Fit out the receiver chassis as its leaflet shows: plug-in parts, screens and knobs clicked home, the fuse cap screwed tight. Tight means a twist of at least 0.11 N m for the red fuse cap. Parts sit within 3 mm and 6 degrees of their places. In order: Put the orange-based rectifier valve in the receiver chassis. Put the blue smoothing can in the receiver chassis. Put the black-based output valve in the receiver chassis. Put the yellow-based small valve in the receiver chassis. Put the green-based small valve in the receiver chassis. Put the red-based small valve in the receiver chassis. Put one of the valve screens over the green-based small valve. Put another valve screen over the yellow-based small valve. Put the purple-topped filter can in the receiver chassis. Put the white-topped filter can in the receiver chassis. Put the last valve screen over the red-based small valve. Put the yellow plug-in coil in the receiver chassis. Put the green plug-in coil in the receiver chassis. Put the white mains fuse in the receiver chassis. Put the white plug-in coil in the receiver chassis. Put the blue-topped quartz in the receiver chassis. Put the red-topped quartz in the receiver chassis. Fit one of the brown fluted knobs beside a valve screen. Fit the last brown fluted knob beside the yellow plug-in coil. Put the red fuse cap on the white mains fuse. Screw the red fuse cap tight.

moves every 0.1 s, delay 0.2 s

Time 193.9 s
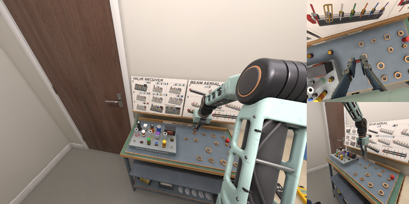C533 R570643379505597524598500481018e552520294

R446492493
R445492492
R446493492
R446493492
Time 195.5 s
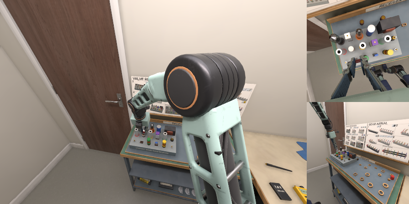C533 R481639366505597524598500481018e515520292

R500527500
R500517499
R501507499
R501502500
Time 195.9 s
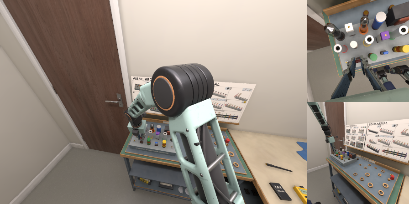C533 R478652366504597524598500482018e512525297

hold
hold
R500502500
R501505500
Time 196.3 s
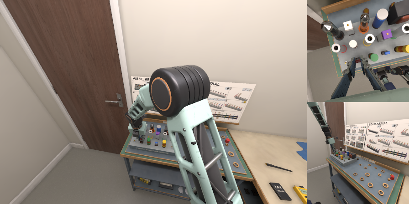C533 R479653366504597524598500482018e512525297

R501506500
R500505500
R500504499
R500503499
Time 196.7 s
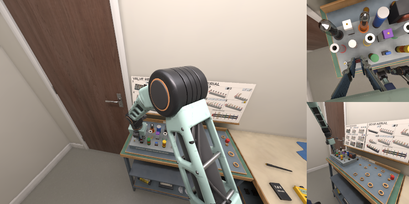C533 R479655366504597524598500482018e511526298

R501503500
R501504500
R501505501
R500506501
R500505501
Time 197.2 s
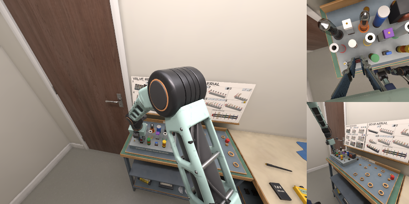C533 R479656366504597524598501482018e510526299

R499504500
R500508500
R500511499
R500512500
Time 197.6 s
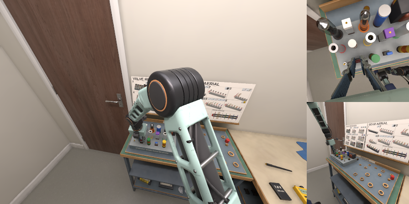C533 R479657366504597524598500482018e510527299

hold
hold
R500505500
R500500500
R500499500
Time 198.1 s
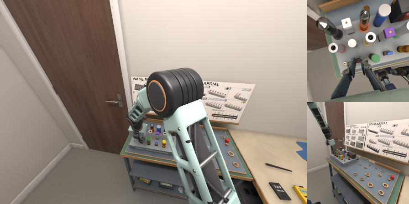C533 R478657367504597524598501481018e510527299

hold
hold
R500499500500500499510
R500500500500500499509
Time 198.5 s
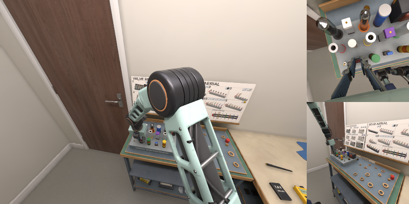C533 R479657366504597524598501482018e510526299

hold
hold
hold
hold
hold
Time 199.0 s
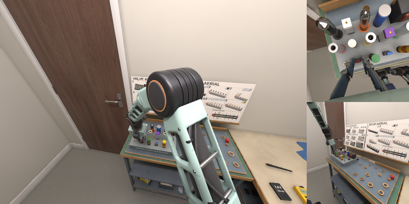C533 R479657366505597524598500482028e510527299

hold
hold
R500491500
R501481501
R503469504
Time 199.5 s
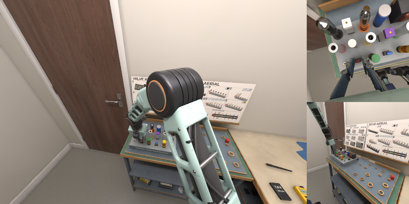C533 R479656366505597524598500482027e510526298

R508463508
R516463518
R524470526501500500517
R531477535
